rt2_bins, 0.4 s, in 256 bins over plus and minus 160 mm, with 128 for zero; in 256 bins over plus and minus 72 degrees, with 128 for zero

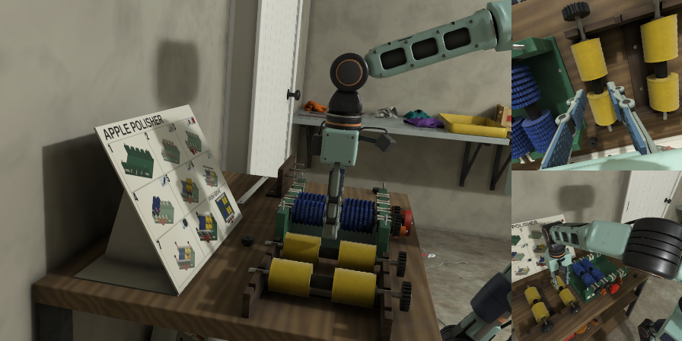R 536 291 95, 0 0 -100, 9 100 0, 40. Base. Camera 571 1194 400, 12 -96 -23, -99 -14 7

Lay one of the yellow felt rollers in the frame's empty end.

0 128 129 127 128 128 128 181 128 128 128
